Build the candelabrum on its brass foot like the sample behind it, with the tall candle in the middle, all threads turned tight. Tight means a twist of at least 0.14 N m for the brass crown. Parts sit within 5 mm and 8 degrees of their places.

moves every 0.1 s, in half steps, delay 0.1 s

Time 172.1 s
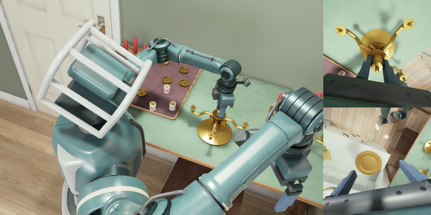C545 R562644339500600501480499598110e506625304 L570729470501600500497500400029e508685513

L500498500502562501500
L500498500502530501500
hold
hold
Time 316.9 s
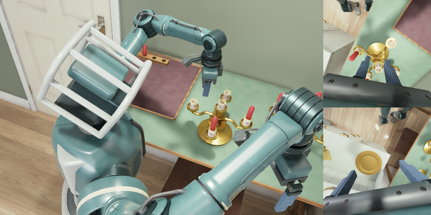C545 R562644339500600501480499598110e506625304 L549696468501600501508499600036e493658517

L456522602e424538545
L457524601e426542539
L458524599
L457526598
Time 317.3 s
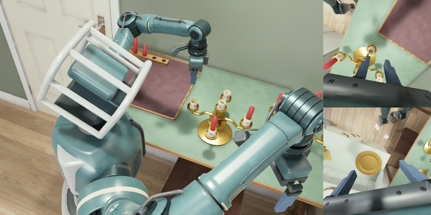C545 R562644339500600501480499598110e506625304 L539700490501600501508499600036e476666526

L456526599
L457526601
L457526601
L457526601
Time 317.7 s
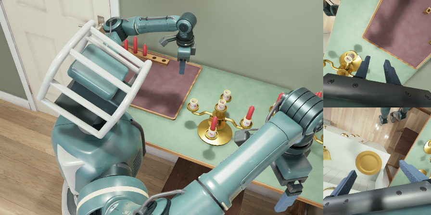C545 R562644339500600501480499598110e506625304 L530706510501600501508499600036e461676531

L458524599
L457526601
L457526601499500502500
L457526598
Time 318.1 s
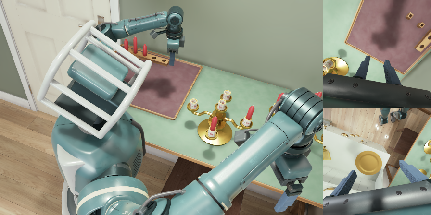C545 R562644339500600501480499598110e506625304 L521711531501600501508499600036e450683531

L457526598
L457526601
L457524601
L458524599
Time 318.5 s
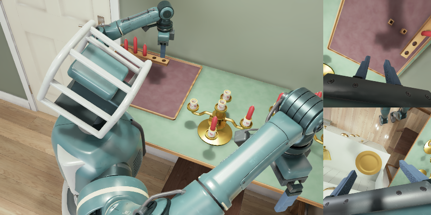C545 R562644339500600501480499598110e506625304 L512716552501600500508500600036e443687531

L458526599
L458526599
L458524599
L460524600
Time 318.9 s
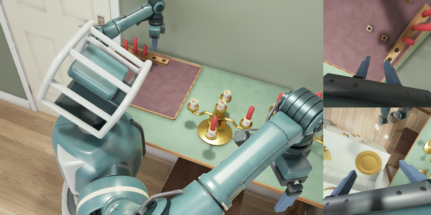C545 R562644339500600501480499598110e506625304 L502722573501600500508500600036e443687531

L462528595
L465530589
Re499500502 L473530570e551480502
L486528543
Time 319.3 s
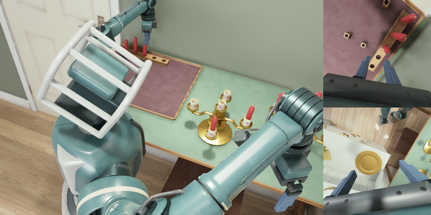C545 R562644339500600501480499598110e506625304 L493728592501600500508500600036e450685532

L494516522
L499508507
hold
hold
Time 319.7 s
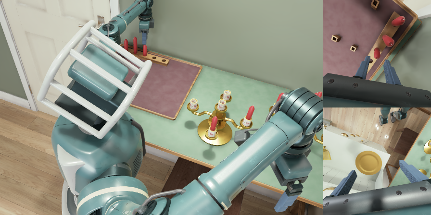C545 R562644339500600501480499598110e506625304 L491732598501600500508500600036e456683532

hold
hold
L500508500
L500518500
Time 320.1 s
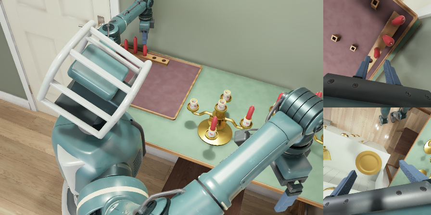C545 R562644339500600501480499598110e506625304 L491732598501600501508499600036e456683532

L500534500
L500546500
L500554500
L500552500
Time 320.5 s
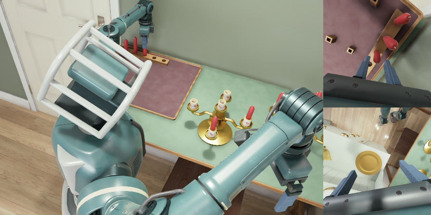C545 R562644339500600501480499598110e506625304 L491740598501600500508499600036e455684532

L500540500
L500526500
hold
hold
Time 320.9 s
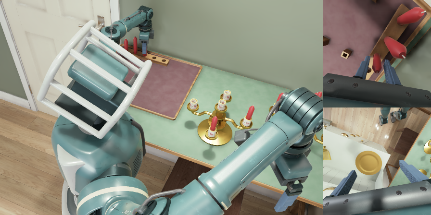C545 R562644339500600501480499598110e506625304 L491747598501600500508500600036e456686532

L500500500
L500500500500500500479
hold
hold
hold
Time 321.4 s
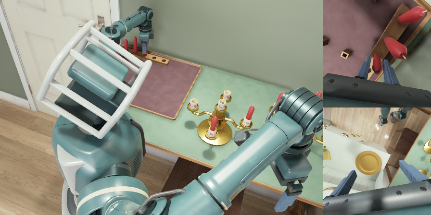C545 R562644339500600501480499598110e506625304 L491747598501600500508500600026e456686532

hold
hold
L500494500500500500495
L500482500
L501466498
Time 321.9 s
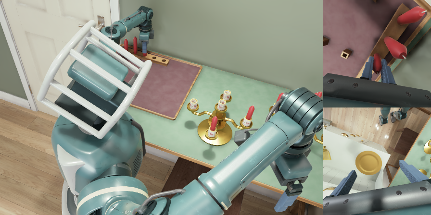C545 R562644339500600501480499598110e506625304 L491747598501600500508500600019e456686532

L501452498
L511440488500498500500
L526428470
L545428449499496502500
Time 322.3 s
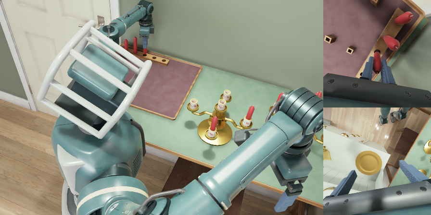C545 R562644339500600501480499598110e506625304 L492737598501600500508499600019e454685532

L558440434499494502500
L567454423499494502500
L568464419498494499500
L571470416498494499500
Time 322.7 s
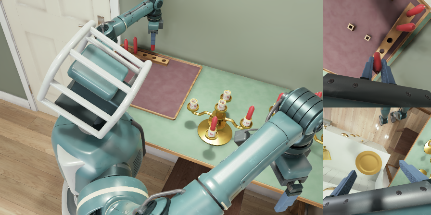C545 R562644339500600501480499598110e506625304 L502725587500600501505499600019e452684532

L574476416497494500500
L574480416497494500500
L574480416497494500500e530478497
L572480417500494500500
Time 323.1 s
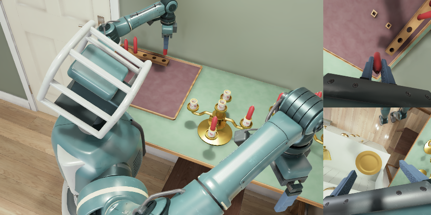C545 R562644339500600501480499598110e506625304 L519719568500600500500500600019e455682532

L574478416500494500500
L572480414499494502500
L574480416497494500500
L572480417498494499500
